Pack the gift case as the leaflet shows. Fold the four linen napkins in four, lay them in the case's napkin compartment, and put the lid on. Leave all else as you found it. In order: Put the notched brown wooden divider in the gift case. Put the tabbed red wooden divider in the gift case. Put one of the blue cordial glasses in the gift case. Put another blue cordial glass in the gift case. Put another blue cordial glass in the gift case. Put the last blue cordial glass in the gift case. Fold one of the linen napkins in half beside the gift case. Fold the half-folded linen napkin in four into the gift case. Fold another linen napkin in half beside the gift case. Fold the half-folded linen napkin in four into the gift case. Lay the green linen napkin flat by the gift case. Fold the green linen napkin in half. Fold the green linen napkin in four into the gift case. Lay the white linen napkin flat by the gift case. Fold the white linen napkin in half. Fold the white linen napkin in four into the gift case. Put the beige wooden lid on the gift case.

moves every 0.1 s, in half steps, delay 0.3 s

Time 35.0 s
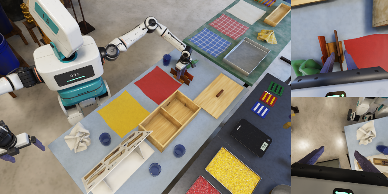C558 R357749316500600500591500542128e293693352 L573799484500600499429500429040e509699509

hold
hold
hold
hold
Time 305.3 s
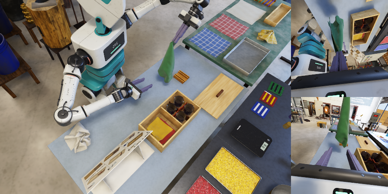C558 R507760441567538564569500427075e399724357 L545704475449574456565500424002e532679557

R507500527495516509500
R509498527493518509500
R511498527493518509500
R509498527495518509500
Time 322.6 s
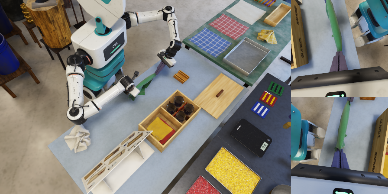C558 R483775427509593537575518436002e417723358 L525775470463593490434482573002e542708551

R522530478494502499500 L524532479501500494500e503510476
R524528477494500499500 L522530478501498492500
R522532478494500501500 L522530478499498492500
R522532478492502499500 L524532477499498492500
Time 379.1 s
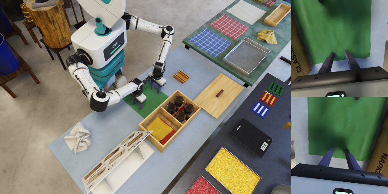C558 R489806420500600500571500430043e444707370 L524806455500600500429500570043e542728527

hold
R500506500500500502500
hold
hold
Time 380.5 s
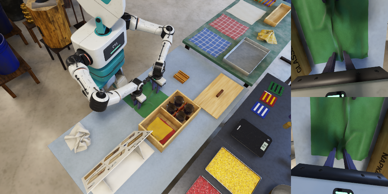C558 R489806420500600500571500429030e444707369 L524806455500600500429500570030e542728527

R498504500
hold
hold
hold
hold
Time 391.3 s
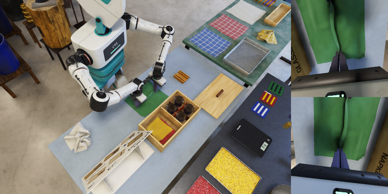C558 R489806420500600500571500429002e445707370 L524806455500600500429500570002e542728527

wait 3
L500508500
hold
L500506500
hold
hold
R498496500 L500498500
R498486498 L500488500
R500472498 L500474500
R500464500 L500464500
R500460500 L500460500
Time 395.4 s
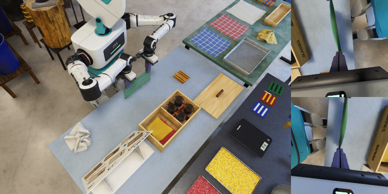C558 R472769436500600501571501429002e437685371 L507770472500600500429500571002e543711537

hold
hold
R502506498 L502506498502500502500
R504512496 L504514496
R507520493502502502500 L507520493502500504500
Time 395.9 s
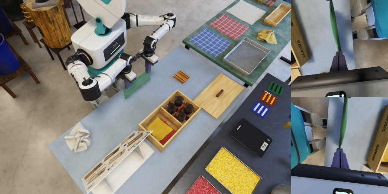C558 R472769436500600501571501429002e437685371 L507770472500600500429500571002e543711537

R509524493502502504500e506512497 L509524493502500504500
R509528491502500504500e503514494 L509526491504500504500
R511528489504500502500e502518496 L511528489504500504500
R515528486504500502500 L513528487
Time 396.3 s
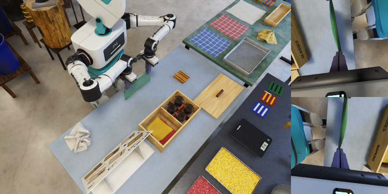C558 R473773435498600502570502429002e438688371 L508773471498600502429497571002e543713536

R515528486 L515526486500500502500
R516526484 L516526484
R516524484500500502500 L518526482502500500500
R518524482 L516524482
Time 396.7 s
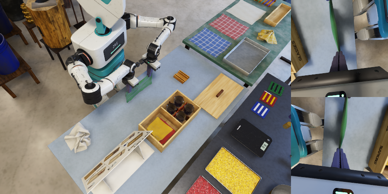C558 R476779432496600504570506429002e439692369 L511779468496600504430494571002e543716534

R518526482502500502500 L516524482500500502500
R516524484 L518524484500500502500
R516524484 L518524484
R518524482500500500500 L516524482
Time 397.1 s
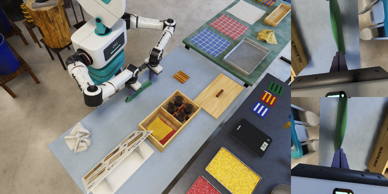C558 R480784429495600505570507429002e440696369 L515784464495600506430493571002e543719531

R518524482502500502500 L516524482500500502500e499502486
R516524482 L518524482502500502500e499502486
R518524482 L518524482
R518524482502500500500 L516524482502500502500
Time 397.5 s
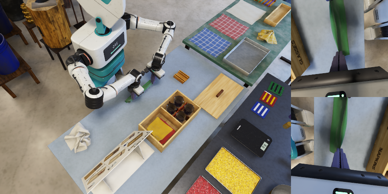C558 R484790425494600506570508429002e440700368 L518790461494600506430491571002e543721528

R518522482502500502500 L518522482
R518522482502500502500 L518522482500500502500
R520522482502500502500 L518522482500500502500
R520522482 L518522482502500502500
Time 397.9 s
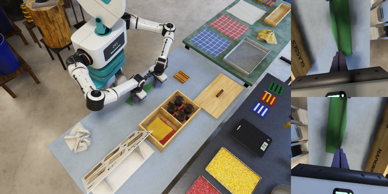C558 R488795421493599507570510429002e441703368 L522795457492599508430489570002e542723525

R518522482502500502500 L518522482
R518520480 L520520482502500500500
R520518480 L522518480
R520514480500500500500 L520514480500500500500
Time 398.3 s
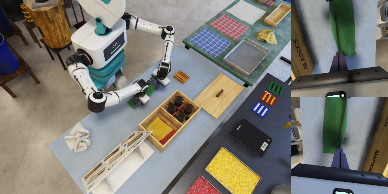C558 R492800417492599509570512430002e442707368 L526800453490599509430487570002e541726520

R518510482 L516510482
R513506487 L513508487500500500500
R509504491 L509506491
R506502495 L506502495
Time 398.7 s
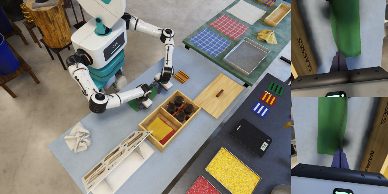C558 R496803413491599510570513430002e444710369 L531804449490599510430486570002e539727516

hold
hold
R500500500500500500520 L500500500500500500520
hold
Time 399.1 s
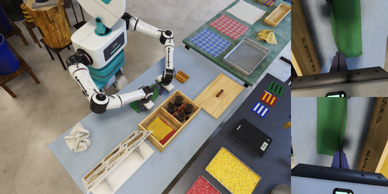C558 R498804411491599509570513430002e444710369 L533804447490599510430486570002e539728515

hold
hold
hold
hold
hold
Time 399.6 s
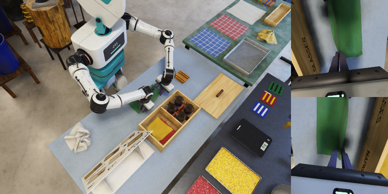C558 R498804411491599509570513430022e444710369 L533804447490599510430486570022e539728515

hold
R506492495 L504496498
R511482489496500498500 L507490493498500498500
R515472486493502495500e500476502 L509484489496500496500
R515464490491502493500e496468500 L511480489495500494500
R510456495491504491500e492466499 L513476491493500495500
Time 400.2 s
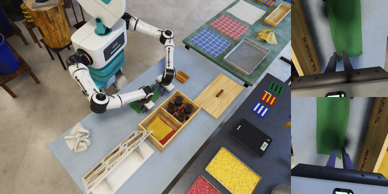C558 R499802410491599508570512430022e444709369 L533804446490599510430486570022e539727514

R502456504489506489500 L514472495493500495500
R499466512491512493500 L510470501493502493500
R502478518498518498500 L506468503493502493500
R504486522500522500500 L507470507493502495500
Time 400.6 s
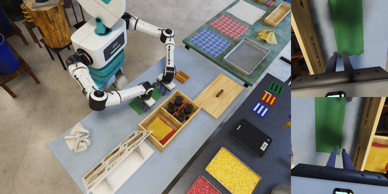C558 R501794409498600501568502427022e443702369 L536798444494600505430492571022e540724516

R504492522500522500500 L507474511494502497500
R502494524500522500500 L506478517494502501500
R502494522500522500500 L506480521494500505500
R504494522500520500500 L506484523495500507500
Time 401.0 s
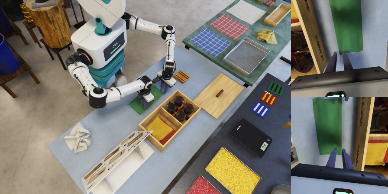C558 R502790413500600500556500417022e445700371 L537792446499600500431499572022e541721521

R504494522500520500500 L507486525495502507500
R504492522500522500500 L507486527495502507500
R504492522500522500500 L507484527495500507500e504488538
R504494522500520500500 L505484528495500507500e502492540
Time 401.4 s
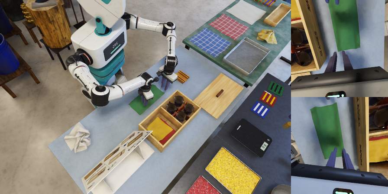C558 R503789418500600500542500409022e447698373 L539788451495600495431500573022e543721529

R504494522500520500500 L507484527495502507500e500498540
R504492522500522500500 L507486527495502507500e500500534
R504492522500522500500 L507486525495502507500e499494532
R502494522500520500500 L507484525495500507500e498496536
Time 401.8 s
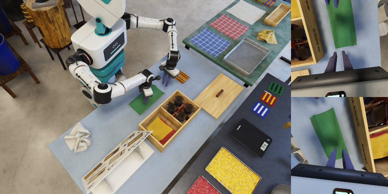C558 R503787423500600500527500404022e450697375 L540785457491599491432500573022e543719538

R502494522500520500500 L507484527495500507500
R502494524500522500500 L505486528497502506500
R504492522500522500500e512488515 L507484525496502504500
R504494518500518500500e509488513 L506486523494500505500
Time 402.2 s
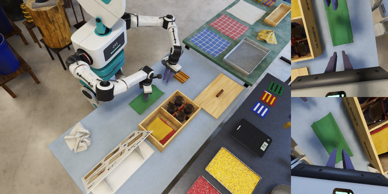C558 R504786428500600500511500401022e453696378 L542781463486598487432500574022e543719546

R504496516500516500500 L506488521494500505500
R501496514502512500500 L504492516496502504500
R501496510502508500500 L503494510
R500498504500504500500 L501496506500500502500
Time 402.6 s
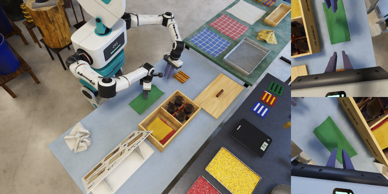C558 R505784432500600500496500400022e455694381 L543778468482597483433501574022e541719553

L500498502
hold
hold
hold
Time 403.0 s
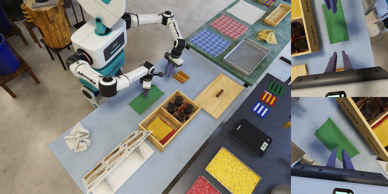C558 R505784434500600500492500400022e456694382 L543777470481597483433500575022e541718555

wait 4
R500502500500502500536 L500500502
R500504500500506500500 L500498504498500502500
R502506502500508500500 L501496506
R502506504500510500500 L501496508498500502500
R500506502500512500500 L501496508498500502500
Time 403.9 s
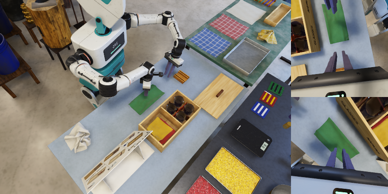C558 R505784433500600500491500400022e456694382 L543777470480597483433500575022e541719555

R500508502500514500500 L501496510496500504500
R502508504500514500500 L501496510496502504500
R502508504500512500500 L501496510
R502508502500512500500 L501496510498500502500
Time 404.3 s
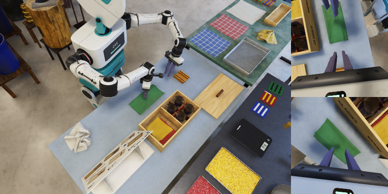C558 R505785434500600500483500401058e456694382 L543776471479596481433500575022e540719558

R500508502500514500500 L501494510496500504500
R500508502500514500500 L501496510496500504500
R502508502500512500500 L501496510496500502500
R502508502500514500500 L501496508496502502500
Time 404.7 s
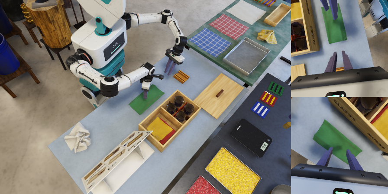C558 R506787434500600500473500404058e457695383 L544775474476595479434500575022e540719560

R500508504500514500500 L501494508498502504500
R502508504500512500500 L501494510498500504500
R502508502500512500500 L501494510496500502500
R500508502500514500500 L501496510496500504500
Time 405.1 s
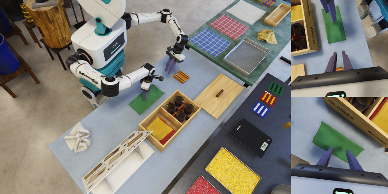C558 R506789435499600500463500407058e458696384 L544774476474594477434500575022e539719563

R500508502500514498500 L501496510
R502508502500512500500 L501496510498502502500
R502508504500512500500 L501494510496502502500
R500508504500514500500 L501496510496500504500
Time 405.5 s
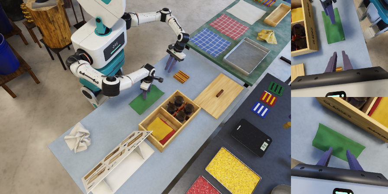C558 R506791435500600500454500411058e459696384 L544773478471592475434500575022e538719565

R500508502500514500500 L501496510496500504500
R502508502500514500500 L501496510498500504500
R502508502500512500500 L501494510498500504500
R502508502500512500500 L501494510496500502500
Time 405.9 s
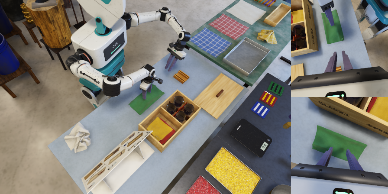C558 R506793436500600500446500416058e459697385 L544772480468591473435500576022e537719568

R502508502500514500500 L501496510496502502500
R500512502500514500500 L501496510498502504500
R500518502500510500500 L501494510498500504500
R500524502500508500500 L501494510496500502500
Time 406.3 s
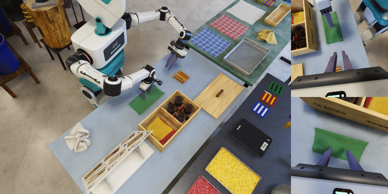C558 R507794436500600500438500422058e460698385 L544771482466589471435501576022e536719570

R500528502500506500500 L501496510496500502500
R500530500500504500500e507510505 L501496508498500504500
R500526500500504500500 L501496506498500504500
R500520500 L501496506
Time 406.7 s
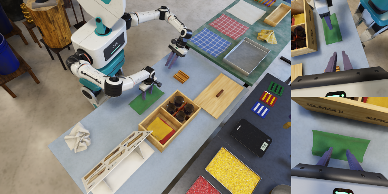C558 R507799437499600500432500427058e462700386 L545770484464588469436501576022e535719572

R500514500500502498500
R500508500
R500502500500500500500
hold
